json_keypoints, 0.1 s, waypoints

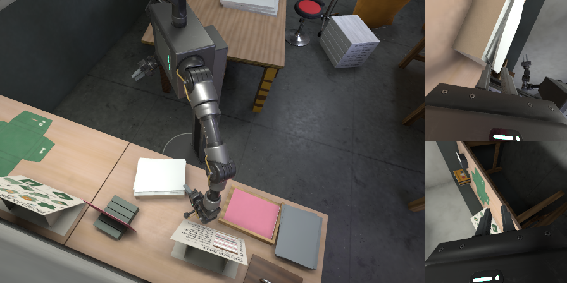R 257 -299 207, 87 0 -50, -50 0 -87, 22. L 214 482 93, 18 -92 -34, 7 -33 94, 22. Base. Camera 378 935 1386, -28 -44 -85, -91 41 8
{"right": {"points": [153.6, -299.0, 266.9, 267.9, -298.9, 224.9, 247.0, -298.8, 188.7]}, "left": {"points": [192.6, 592.4, 133.8, 215.7, 474.7, 112.6, 212.7, 488.8, 72.9]}, "base": [0.0, 0.0, 0.000]}

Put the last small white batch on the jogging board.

{"right": {"points": [153.6, -298.4, 267.0, 267.9, -299.4, 225.0, 246.9, -299.0, 188.8]}, "left": {"points": [200.4, 582.6, 136.5, 223.6, 464.9, 115.3, 220.7, 479.0, 75.6]}}
